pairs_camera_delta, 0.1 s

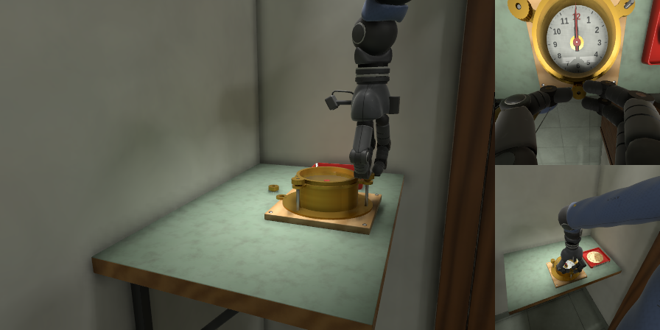R 235 20 724, 3 97 24, 52 -22 83, 14, tips 0 -19 158, 15 18 160, -15 18 160. Base. Camera 279, -3 -97 -23

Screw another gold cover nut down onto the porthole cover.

position x=+0 y=+0 z=+0 rotation rx=+0.7 ry=+24.8 rz=+6.0 grip=-14 thumb thumb_x=+0 thumb_y=+10 thumb_z=-5 index index_x=+0 index_y=-9 index_z=-5 middle middle_x=+0 middle_y=-10 middle_z=-5 | base forward=+0 left=+0 turn_left=+0.0
